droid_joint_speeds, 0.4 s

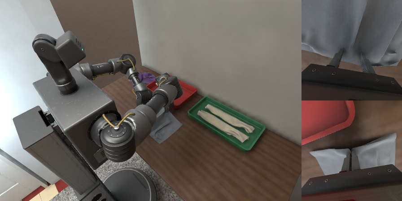R joints 83 -11 -122 52 -61 12 -14, 569 6 869, 0 0 -100, -12 -99 0, 4. L joints 82 -3 -125 101 -57 -14 5, 382 27 836, 0 0 -100, -12 -99 0, 52. Torso joints 834. Base. Camera -20 -563 1755, 45 57 -68, 73 -68 -9

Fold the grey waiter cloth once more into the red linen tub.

[0.00, 0.00, 0.00, -0.02, 0.00, 0.01, -0.01, 0.95, -0.03, -0.01, -0.01, -0.04, 0.01, 0.00, -0.02, 0.53, 0.000, 0.000, 0.000, 0.000]
